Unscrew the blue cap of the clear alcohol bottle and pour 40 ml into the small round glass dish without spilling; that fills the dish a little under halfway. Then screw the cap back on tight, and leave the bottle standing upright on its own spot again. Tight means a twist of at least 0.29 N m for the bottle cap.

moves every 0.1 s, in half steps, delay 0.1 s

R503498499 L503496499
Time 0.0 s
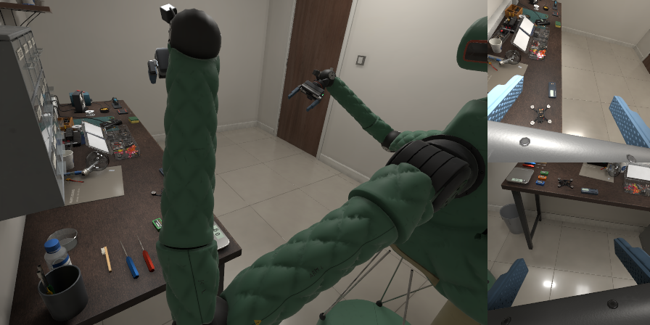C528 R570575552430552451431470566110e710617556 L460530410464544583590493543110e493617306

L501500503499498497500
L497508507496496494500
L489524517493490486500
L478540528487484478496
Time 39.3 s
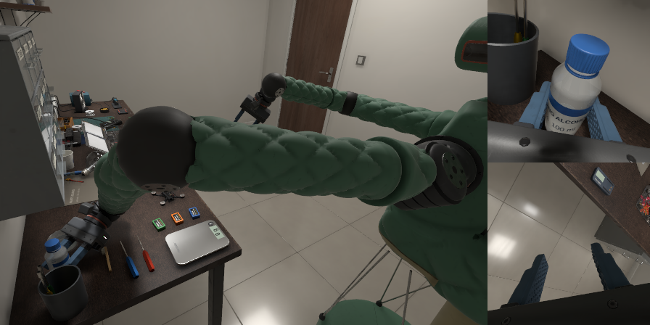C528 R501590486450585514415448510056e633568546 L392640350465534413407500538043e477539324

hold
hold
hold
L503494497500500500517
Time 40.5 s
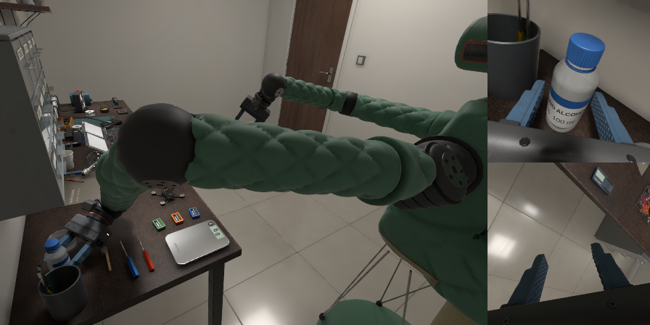C528 R501590486450585514415448510056e633568546 L393638353465534413407500538060e477538325

L531462564
L531452568500500500504
L533438573e495454571
L534428572500500500508e500434586
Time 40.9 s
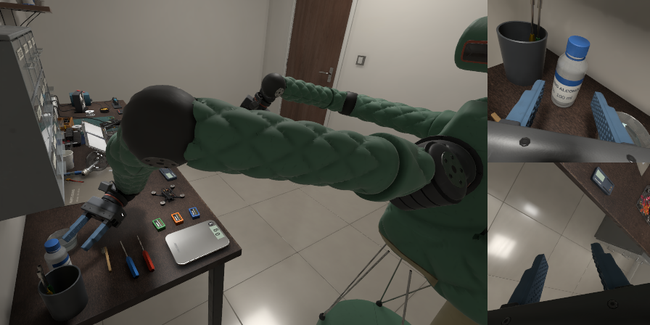C528 R501590486450585514415448510056e633568546 L400629368464534413407500538061e477530334

R504496500 L533422573e507422597
L531426568e509432590
L526434558e512438589
L522450543e509460570
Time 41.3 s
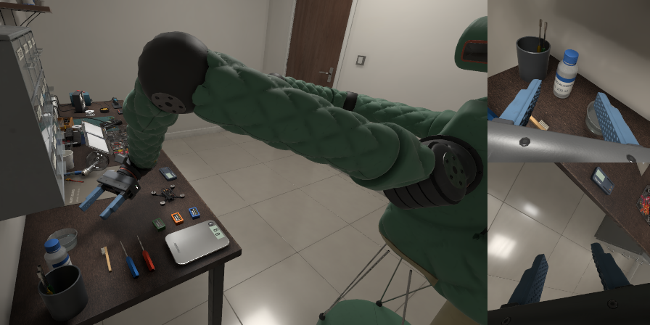C528 R501590486450585514415448510056e633568546 L405617381464534413408500538068e479517346

L515464527
L509478514500500500503
hold
R503496499 L504494501
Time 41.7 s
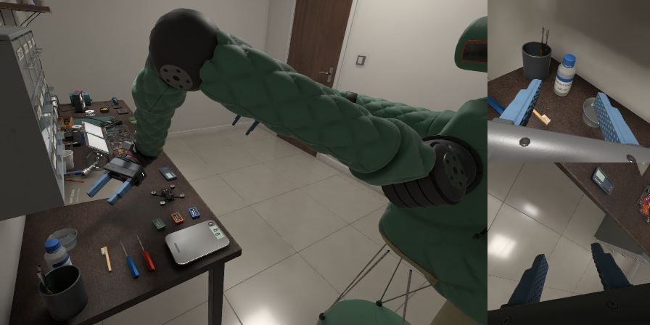C528 R501590486450585514415448510056e633568546 L407611386464534413408500538071e481509352

hold
hold
hold
hold
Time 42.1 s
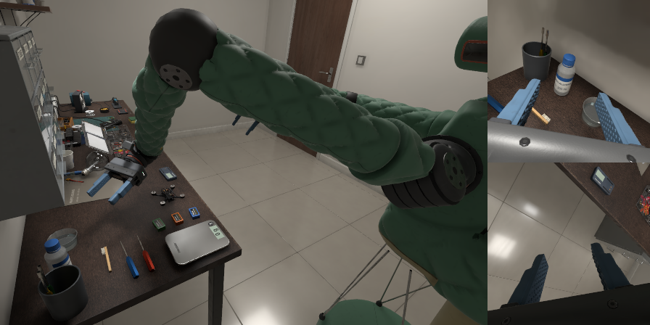C528 R501590486450585514415448510056e633568546 L407611387464534413408500538071e481509353

hold
hold
hold
L503494497
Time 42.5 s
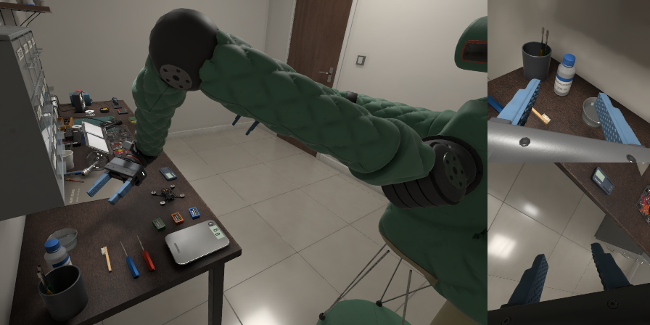C528 R501590486450585514415448510056e633568546 L407611387464534413408500538071e481509353

hold
hold
hold
hold
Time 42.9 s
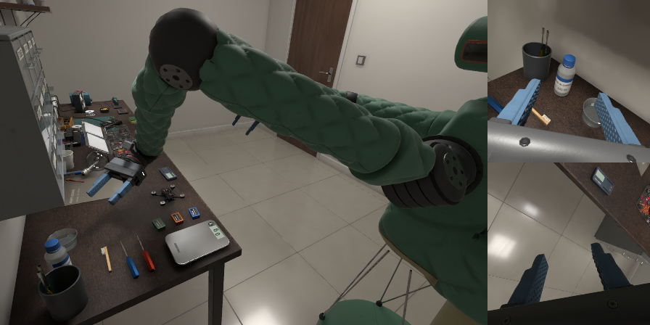C528 R501590486450585514415448510056e633568546 L407611386464534413408500538071e481509352

hold
hold
hold
hold
